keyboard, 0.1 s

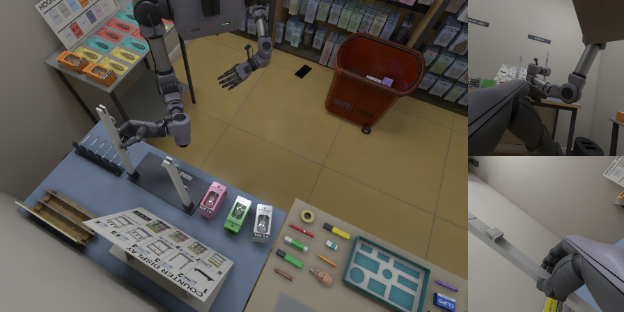R -393 818 500, -54 -9 -83, -83 -11 55, 14, tips 15 32 124, 22 61 125, 5 61 125, -12 60 121, -31 61 109. L -57 1019 998, -88 46 -9, 17 50 85, 96, tips 15 12 123, 26 -105 124, 5 -106 125, -16 -106 122, -40 -102 103. Base. Camera 1072, -1 88 48, 100 1 0

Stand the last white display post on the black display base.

R> a3 l1 x14
